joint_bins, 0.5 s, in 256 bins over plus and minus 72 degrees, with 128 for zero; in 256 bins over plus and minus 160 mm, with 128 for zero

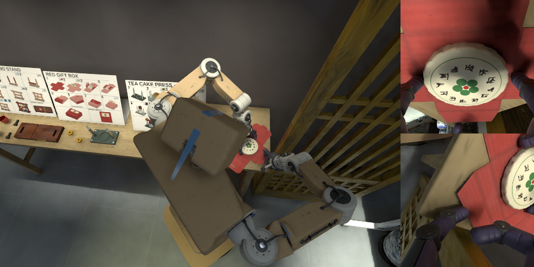R joints 89 15 -114 95 -40 -5 89, 389 -29 28, 8 42 -90, 18 88 43, 1, tips 0 -6 150, 0 12 108. L joints 91 21 -117 101 -45 -5 0, 380 98 17, 7 -31 -95, 97 24 -1, 108, tips 0 62 146, 0 -62 147. Torso joints 500. Base. Camera -91 -234 1148, 23 42 -88, 82 -56 -5

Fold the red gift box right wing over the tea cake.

129 126 130 128 126 128 131 0 128 131 126 128 128 128 128 128 128 128 128 128 128 216 128 128 128 128 128 128 128 128 128 128
